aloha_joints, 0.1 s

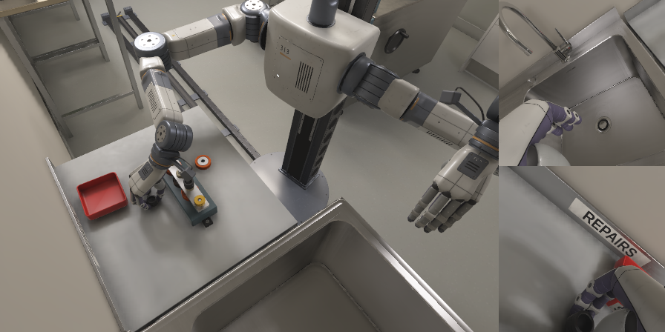R joints 86 22 -90 86 -130 80 -100, 655 -62 865, 0 0 -100, 98 -22 0, 18, tips 15 29 124, 23 63 125, 6 62 125, -10 43 56, -22 42 51. L joints -51 77 103 118 97 -103 16, 323 480 1110, 0 0 -100, -100 0 0, 96, tips 15 12 123, 21 -106 124, 4 -106 125, -13 -107 122, -28 -104 102. Torso joints 595. Base. Camera 833 412 1673, -46 -36 -81, -67 74 5
[-0.884, 1.337, 1.791, 2.065, 1.688, -1.803, 0.273, 1.00, 0.015, 0.012, 0.123, 0.021, -0.106, 0.124, 0.004, -0.106, 0.125, -0.013, -0.107, 0.122, -0.028, -0.104, 0.102, 1.497, 0.379, -1.572, 1.496, -2.272, 1.404, -1.738, 0.19, 0.015, 0.029, 0.124, 0.023, 0.063, 0.125, 0.006, 0.062, 0.125, -0.010, 0.043, 0.056, -0.022, 0.042, 0.051, 0.595, 0.000, 0.000, 0.000]

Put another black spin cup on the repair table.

[-0.885, 1.338, 1.790, 2.064, 1.687, -1.802, 0.273, 1.00, 0.015, 0.012, 0.123, 0.021, -0.106, 0.124, 0.004, -0.106, 0.125, -0.013, -0.107, 0.122, -0.028, -0.104, 0.102, 1.497, 0.378, -1.573, 1.494, -2.271, 1.403, -1.739, 0.20, 0.015, 0.027, 0.124, 0.023, 0.065, 0.125, 0.006, 0.064, 0.125, -0.010, 0.043, 0.056, -0.021, 0.042, 0.051, 0.595, 0.000, 0.000, 0.000]
